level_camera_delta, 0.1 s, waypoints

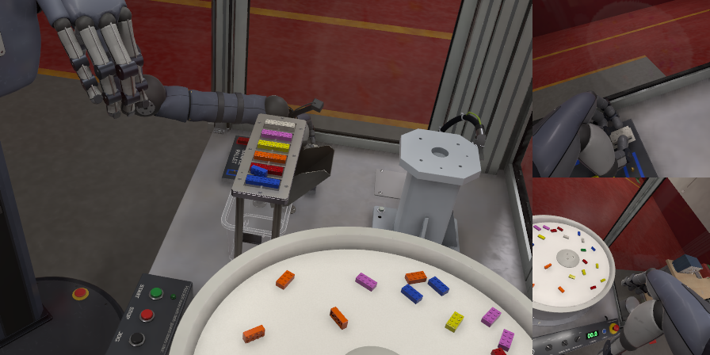R -153 339 588, 0 100 0, 68 0 -73, 96, tips 15 -12 123, 21 106 124, 4 106 125, -13 107 122, -28 104 102. L 181 975 1361, 44 90 -6, -17 1 -99, 4, tips 18 -33 107, 18 -59 108, 7 -44 64, -10 -43 57, -22 -41 52. Base. Camera 1721, 4 62 78, 100 -6 0

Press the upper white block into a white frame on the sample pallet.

R500500500 L500505500501500501496t500495497i501504498m500499499r500500500l501500499 B500500500
